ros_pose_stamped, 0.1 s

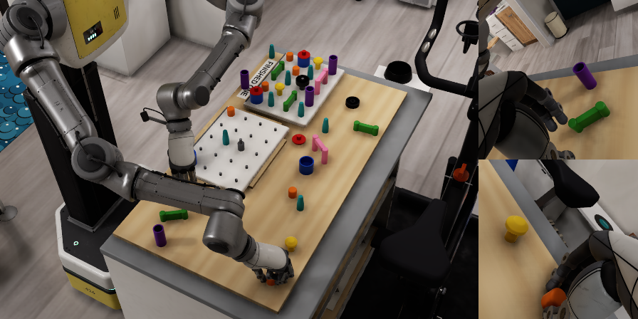R 828 -316 854, 1 0 -100, 87 50 1, 17, tips 15 30 134, 25 63 135, 7 64 135, -11 47 60. L 499 -209 924, 0 1 -100, -62 78 0, 34, tips 14 -26 134, 26 -76 135, 7 -75 135, -11 -43 71. Base. Camera 1244 -1077 2190, -37 58 -72, 87 50 -5
right_pose: {position: {x: 0.8283, y: -0.3163, z: 0.8544}, orientation: {x: 0.502, y: 0.865, z: 0.002, w: 0.002}}
right_gripper: {position: 0.0170}
right_thumb: {thumb_x: 0.0152, thumb_y: 0.0299, thumb_z: 0.1341}
right_index: {index_x: 0.0255, index_y: 0.0628, index_z: 0.1353}
right_middle: {middle_x: 0.0066, middle_y: 0.0635, middle_z: 0.1352}
right_ring: {ring_x: -0.0106, ring_y: 0.0469, ring_z: 0.0602}
left_pose: {position: {x: 0.4990, y: -0.2093, z: 0.9242}, orientation: {x: -0.330, y: 0.944, z: 0.003, w: 0.002}}
left_gripper: {position: 0.0337}
left_thumb: {thumb_x: 0.0144, thumb_y: -0.0256, thumb_z: 0.1344}
left_index: {index_x: 0.0257, index_y: -0.0755, index_z: 0.1354}
left_middle: {middle_x: 0.0068, middle_y: -0.0755, middle_z: 0.1351}
left_ring: {ring_x: -0.0109, ring_y: -0.0430, ring_z: 0.0712}
base: {forward: 0.0000, left: 0.0000, turn_left: 0.000}

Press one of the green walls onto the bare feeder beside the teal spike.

right_pose: {position: {x: 0.8282, y: -0.3164, z: 0.8543}, orientation: {x: 0.502, y: 0.865, z: 0.002, w: 0.002}}
right_gripper: {position: 0.0024}
right_thumb: {thumb_x: 0.0132, thumb_y: 0.0390, thumb_z: 0.1323}
right_index: {index_x: 0.0254, index_y: 0.0598, index_z: 0.1343}
right_middle: {middle_x: 0.0061, middle_y: 0.0588, middle_z: 0.1333}
right_ring: {ring_x: -0.0106, ring_y: 0.0470, ring_z: 0.0602}
left_pose: {position: {x: 0.5015, y: -0.2532, z: 0.9080}, orientation: {x: -0.314, y: 0.949, z: -0.001, w: 0.003}}
left_gripper: {position: 0.0340}
left_thumb: {thumb_x: 0.0143, thumb_y: -0.0257, thumb_z: 0.1344}
left_index: {index_x: 0.0259, index_y: -0.0756, index_z: 0.1356}
left_ring: {ring_x: -0.0110, ring_y: -0.0430, ring_z: 0.0713}
base: {forward: 0.0000, left: 0.0001, turn_left: 0.000}
